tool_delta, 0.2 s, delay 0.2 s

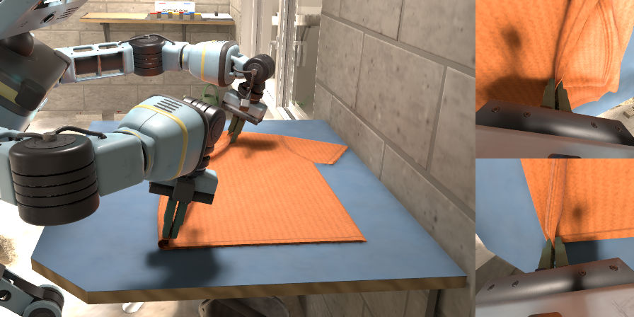R -106 468 877, -24 97 -3, 96 24 13, 4. L -2 473 1431, -32 94 12, -88 -34 34, 3. Base. Camera 1302, 1 35 94, 100 -3 0

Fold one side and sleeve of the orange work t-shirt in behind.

R500519504512500500499 L499498501500500500497
